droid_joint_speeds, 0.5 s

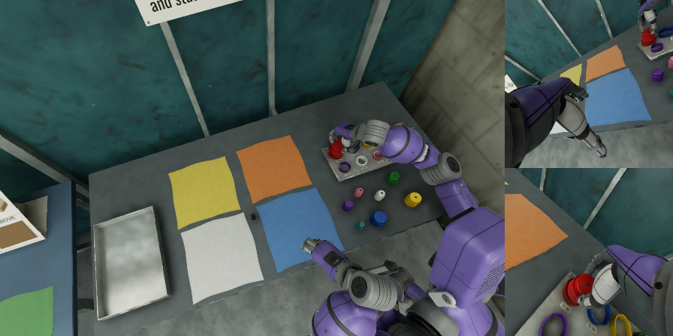R joints 149 22 -69 64 -119 95 -135, 732 -135 73, 0 0 -100, 98 -17 0, 41, tips 15 16 124, 24 72 125, 6 73 125, -10 43 56. L joints 169 58 -61 111 99 -115 54, 451 236 176, 0 0 -100, -100 0 0, 96, tips 15 12 123, 21 -106 124, 4 -106 125, -13 -107 122. Torso joints 111. Base. Camera 440 429 989, 41 -23 -88, -61 -79 -8

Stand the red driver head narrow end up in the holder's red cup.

[-0.05, 0.03, -0.01, 0.08, -0.01, -0.02, 0.05, 0.72, 0.000, 0.000, 0.000, 0.000, 0.000, 0.000, 0.000, 0.000, 0.000, 0.000, 0.000, 0.000, 0.00, 0.00, 0.00, 0.00, 0.00, 0.00, 0.00, 0.00, 0.000, 0.000, 0.000, 0.000, 0.000, 0.000, 0.000, 0.000, 0.000, 0.000, 0.000, 0.000, 0.000, 0.000, 0.000, 0.000]
